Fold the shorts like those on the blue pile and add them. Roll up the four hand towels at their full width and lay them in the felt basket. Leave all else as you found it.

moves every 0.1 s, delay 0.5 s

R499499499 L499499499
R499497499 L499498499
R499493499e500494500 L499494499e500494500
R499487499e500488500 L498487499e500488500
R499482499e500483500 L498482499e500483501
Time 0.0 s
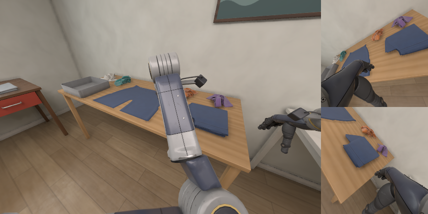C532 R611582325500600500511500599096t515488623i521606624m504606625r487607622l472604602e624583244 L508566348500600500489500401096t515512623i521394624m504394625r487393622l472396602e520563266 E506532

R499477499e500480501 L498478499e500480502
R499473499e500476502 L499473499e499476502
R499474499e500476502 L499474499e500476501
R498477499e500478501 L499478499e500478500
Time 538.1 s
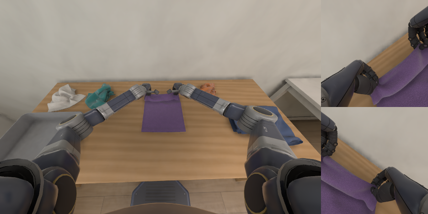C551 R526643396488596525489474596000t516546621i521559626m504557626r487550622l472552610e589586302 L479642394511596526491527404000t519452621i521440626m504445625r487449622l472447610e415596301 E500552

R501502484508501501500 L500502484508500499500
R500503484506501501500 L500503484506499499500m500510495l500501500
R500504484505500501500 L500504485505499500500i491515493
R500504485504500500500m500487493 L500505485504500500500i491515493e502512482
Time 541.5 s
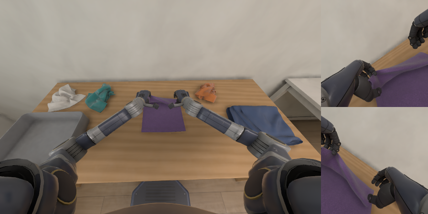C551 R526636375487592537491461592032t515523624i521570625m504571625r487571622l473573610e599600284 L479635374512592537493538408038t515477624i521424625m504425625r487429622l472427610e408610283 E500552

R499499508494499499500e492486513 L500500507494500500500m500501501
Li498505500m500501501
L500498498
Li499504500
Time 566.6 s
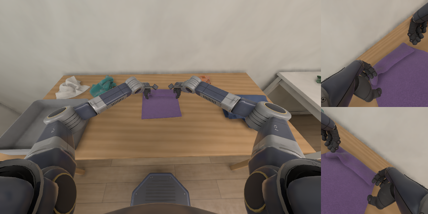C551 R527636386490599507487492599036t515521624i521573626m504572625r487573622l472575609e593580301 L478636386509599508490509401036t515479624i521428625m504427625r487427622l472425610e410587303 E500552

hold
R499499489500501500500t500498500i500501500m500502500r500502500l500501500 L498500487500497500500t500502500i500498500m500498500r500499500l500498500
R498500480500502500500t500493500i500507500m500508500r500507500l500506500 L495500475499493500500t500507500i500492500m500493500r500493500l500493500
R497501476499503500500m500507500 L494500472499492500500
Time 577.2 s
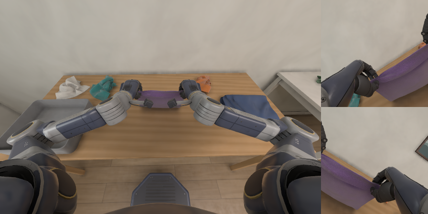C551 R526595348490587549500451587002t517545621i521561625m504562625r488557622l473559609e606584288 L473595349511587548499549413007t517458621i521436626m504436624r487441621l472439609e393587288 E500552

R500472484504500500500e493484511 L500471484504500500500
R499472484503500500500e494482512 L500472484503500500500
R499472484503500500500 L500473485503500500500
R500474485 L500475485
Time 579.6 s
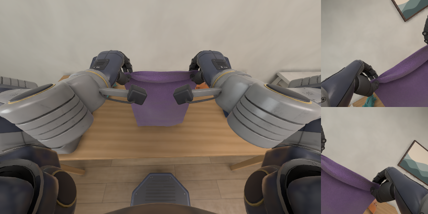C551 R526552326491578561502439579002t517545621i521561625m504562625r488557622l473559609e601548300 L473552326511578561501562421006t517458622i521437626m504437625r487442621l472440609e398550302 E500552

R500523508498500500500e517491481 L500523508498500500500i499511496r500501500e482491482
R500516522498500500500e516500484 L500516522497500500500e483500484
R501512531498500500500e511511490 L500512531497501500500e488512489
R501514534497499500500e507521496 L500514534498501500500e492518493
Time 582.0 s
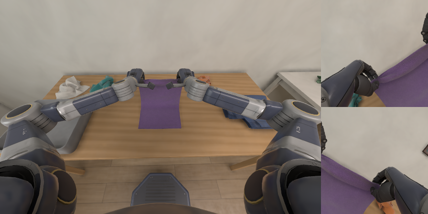C551 R526600379490585551501449586002t517545621i521561625m504562625r488557622l473559609e604572296 L473601379510586551499551414006t516458622i521437626m503438625r487443622l473441609e395574297 E500552

hold
hold
hold
L500498499
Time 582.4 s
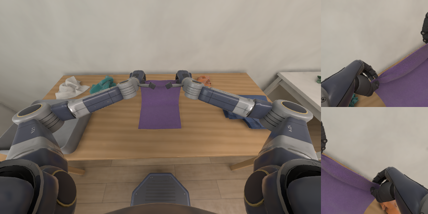C551 R526607385491586550501450587002t517545621i521561625m504562625r488557622l473559609e601574298 L473607386510586549499550413006t517458622i521437626m503438625r487443622l473441609e398577299 E500552

hold
hold
hold
R500499499
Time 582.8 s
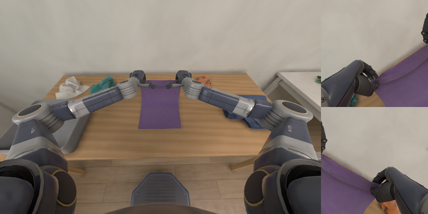C551 R526607386490586550501450587002t517545621i521561625m504562625r488557622l473559609e601574298 L473607386510586549499550413006t517458622i521437626m503438625r487443622l473441609e398577299 E500552

R500499498 L500500498
R500499496 L500499496 B502500500
R500499494 L500499494 B505500500
R500499492 L500500492 B507501500
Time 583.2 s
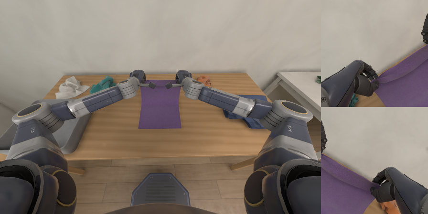C551 R526607386490586550501450587002t517545621i521561625m504562625r488557622l473559609e601574298 L473607386510586550499550413006t517458622i521437626m503438625r487443622l473441609e398577299 E500552

R500500491 L501501491 B509501500
R500500489 L500499488 B511501499
R501499486 L500499486 B513500499
R501499485 L501500485e496501496 B514500500
R501500484 L501500484e497500497 B515501500
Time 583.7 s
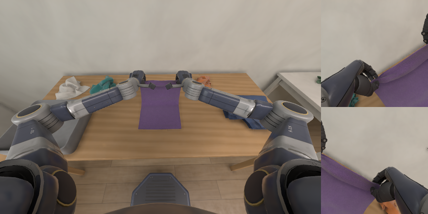C551 R526607384490586550501450586002t517545621i521561625m504562625r488557622l473559609e601575298 L473607385510586550499550413006t516458622i521437626m503438625r487443622l473441609e398577299 E500552

R501500484 L501499484e496501496 B515501499
R499499484500499500500 L500499484e497502496 B515501499
R500499484 L500499484e497502496 B514501500
R501499485 L500499484e497502496 B514501500
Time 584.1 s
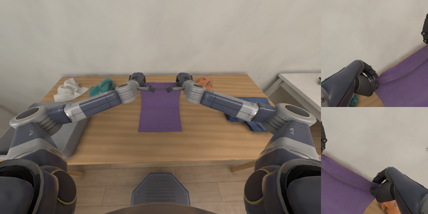C551 R526607380491586550501450586002t517545621i521561625m504562625r488557622l473559609e603576296 L474607380510586550499550413006t517458622i521437626m503438625r487443622l473441609e397579297 E500552

R500499486 L500499486e498502497 B513501500
R501500488 L500500488e500502498 B511501500
R500500491 L501500490e499502498 B509500500
R500499492 L501499491e500501499 B507500499
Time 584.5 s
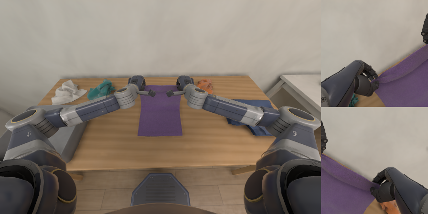C551 R527607372490586550500450586002t517545621i521561625m504562625r488557622l473559609e605577293 L474607373510586550499550413006t517458622i521437626m503438625r487443622l473441609e395579294 E500552

R501499493 L500499494 B505500499
hold
L500499498
hold
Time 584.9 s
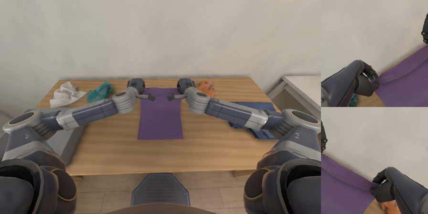C551 R527607367490586550500450587002t517545621i521561625m504562625r488557622l473559609e606578291 L474607368510586550499550413006t517458622i521437626m503438625r487443622l473441609e393580293 E500552

hold
hold
hold
hold
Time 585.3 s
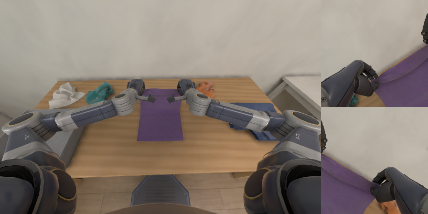C551 R527607365490586550500450587002t517545621i521561625m504562625r488557622l473559609e607578290 L474607366510586550499550413006t517458622i521437626m503438625r487443622l473441609e393580292 E500552

R499507507 L499507507t500489496
R498514515 L498514515
R498517518 L498517518
R498516518501500500500 L498517518501500500500m501504498l500501500
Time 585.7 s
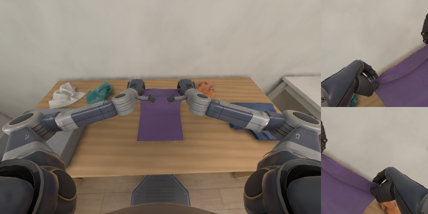C551 R527607365490586550500450587002t517545621i521561625m504562625r488557622l473559609e607578291 L474607366510586550499550413006t517458622i521437626m503438625r487443622l473441609e393580293 E500552

R498516517e492506505 L498517517i500511496e506506503
R498516517e492505506 L498516517e506505504
R499516518501500500500e491507506 L498516517501500500500e507507503
R499517518e490508505 L498517518e508508504
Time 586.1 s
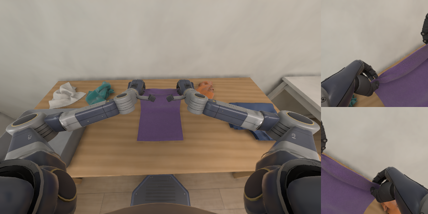C551 R526611370490586550500450587002t517545621i521561625m504562625r488557622l473559609e605580292 L473611370510586549499550413006t516458622i521437626m503438625r487443622l473441609e394582293 E500552

R499519518501500500500e489510505 L498519519502499500500e509509504
R499521519502500500500e488512504 L499522519
R500522519e487513504 L500523519502500499500
R501523519502500500500e487513504 L500522519
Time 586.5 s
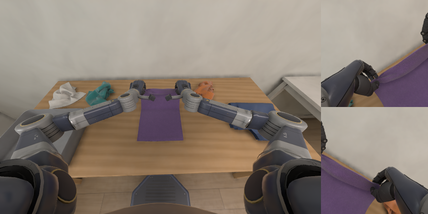C551 R526618378490586550500449586002t517545621i521561625m504562625r488557622l473559609e602583294 L473618379510586550499550414006t517458622i522437626m504438625r487443622l473442609e396585294 E500552

R501523519e486513504 L500522519502500500500
R500522518502500501500e484513504 L500522518502500500500
R500520515503501501500e485513502 L500521515503500500500
R500519512503501500500 L500519512
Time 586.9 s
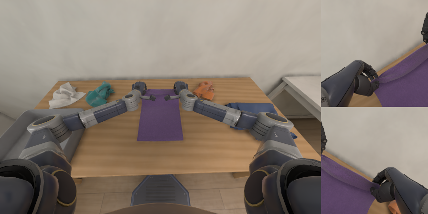C551 R525628387490585552500448585002t517545621i521561625m504562625r488557622l473559609e597587296 L472628387510585552500552414006t517458622i522437626m504438625r487443622l473442609e400589295 E500552

R500518510503500500500 L500518510503499500500
R500517509503500500500 L500516509
R501510505 L500510505502500500500
R500503501
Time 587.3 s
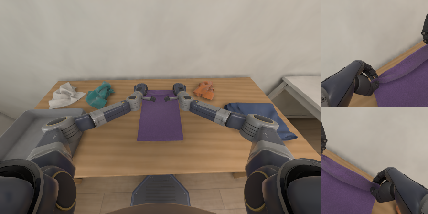C551 R525638396490584554500446584002t517545621i521561625m504562625r488557622l473559609e592592297 L472638396510584553500554416006t517458622i522437626m504438625r487443622l473442609e406594297 E500552

hold
hold
hold
hold
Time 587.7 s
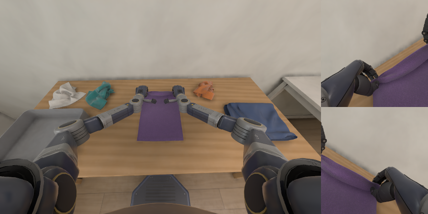C551 R525646401490582557501443582002t517545621i521561625m504562625r488557622l473559609e586598297 L472646401510582556500556417006t517458622i522437626m504438625r487443622l473442609e412600297 E500552

R500498499
hold
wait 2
R501500497503500500500 L500501497503500499500
R501502495507501500500 L500503495507499499500
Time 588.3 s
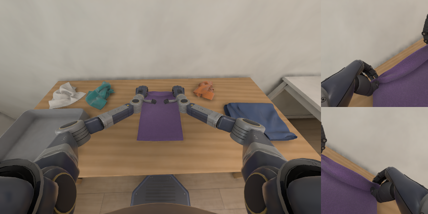C551 R525646401490582557501443582002t517545621i521561625m504562625r488557622l473559609e585599297 L472646401510582557500557418006t517458622i522437626m504438625r487443622l473442609e413600296 E500552

R500503493508501501500 L500503494508499500500
R500503493508501501500 L500503493509499500500
R500504491510501500500 L499504491510499499500
R500505489511501500500 L500505489510499499500
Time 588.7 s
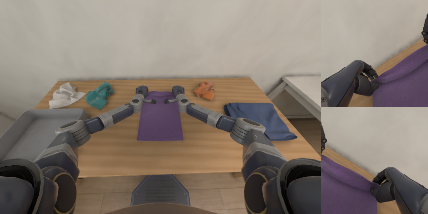C551 R525646401490581557501442582002t517545621i521561625m504562625r488557622l473559609e585599297 L472646401510581557500558418006t517458622i522437626m504438625r487443622l473442609e413600296 E500552

R500505488509500501500 L500504489509500500500
R500503490506500501500 L500503490506500500500
R500502494 L500502493
L500500497501500500500
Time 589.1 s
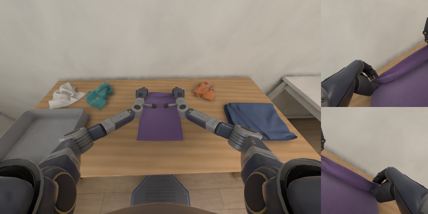C551 R525647399491574567502433574002t517545621i521561625m504562625r488557622l473559609e584605292 L472648399510573567502567426005t517457622i522437626m504437625r487443622l473442609e414607291 E500552

hold
R500499499
hold
R500499497501500500500 L500500497501500500500
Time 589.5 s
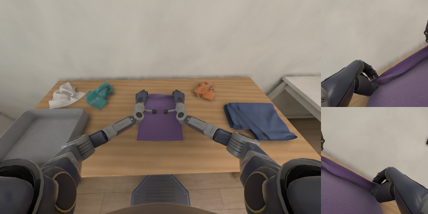C551 R525649395490565575503425566002t517545621i521562625m504562625r488557622l473559609e583611287 L472649395510566575503575434005t517457622i522437626m504437625r487443622l473442609e415612286 E500552

R500499496 L500500496
R500500496501500500500 L500500495501500500500
R500500496 L500499496
R500500495501500500500e501499501 L500500496501500500500
R501499495 L500500496
